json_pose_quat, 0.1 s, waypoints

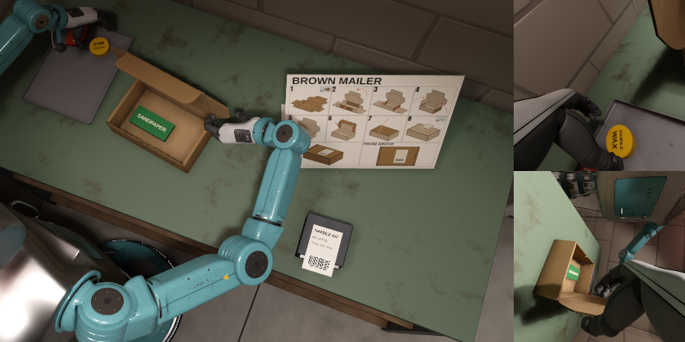R 570 -183 1000, 50 59 -64, -73 68 6, 46, tips 15 16 124, 21 77 125, 4 77 125. L 643 300 891, 0 -1 -100, -96 29 0, 75, tips 15 -2 125, 21 -92 125, 4 -92 125. Base. Camera 178 -479 2173, 25 13 -96, 48 -87 0
{"right": {"position": [0.570, -0.183, 1.000], "rotation": [0.379, -0.349, 0.835, 0.195], "gripper": 0.046, "thumb": [0.015, 0.016, 0.124], "index": [0.021, 0.077, 0.125], "middle": [0.004, 0.077, 0.125]}, "left": {"position": [0.643, 0.300, 0.891], "rotation": [0.003, 0.594, -0.804, 0.001], "gripper": 0.075, "thumb": [0.015, -0.002, 0.125], "index": [0.021, -0.092, 0.125], "middle": [0.004, -0.092, 0.125]}, "base": [0.000, 0.000, 0.000]}

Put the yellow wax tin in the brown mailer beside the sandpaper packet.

{"right": {"position": [0.569, -0.182, 1.001], "rotation": [0.377, -0.349, 0.835, 0.197], "index": [0.021, 0.078, 0.125]}, "left": {"position": [0.643, 0.298, 0.890], "rotation": [-0.001, 0.594, -0.804, 0.001], "thumb": [0.015, -0.001, 0.125]}}
